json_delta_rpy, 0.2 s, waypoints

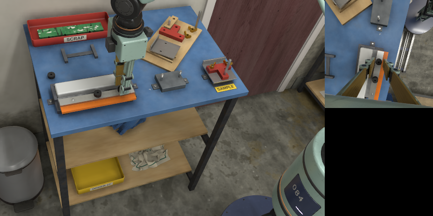R 588 -520 958, 0 0 -100, -4 100 0, 34. Camera 911 261 1869, -35 -54 -76, -91 37 15

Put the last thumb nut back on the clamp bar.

{"arm": {"position": {"x": 9.0, "y": -6.6, "z": 18.0}, "rotation": {"roll": 0.0, "pitch": 0.0, "yaw": 8.0}, "grip": 0.19}}
